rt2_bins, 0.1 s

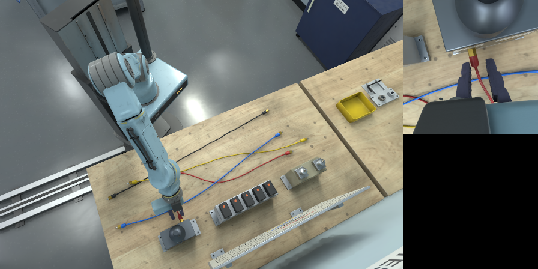R 568 -348 71, 47 -30 -83, -54 -84 0, 22. Camera 688 -394 975, -24 34 -91, 82 58 1

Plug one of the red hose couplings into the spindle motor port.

0 121 130 135 128 128 114 175
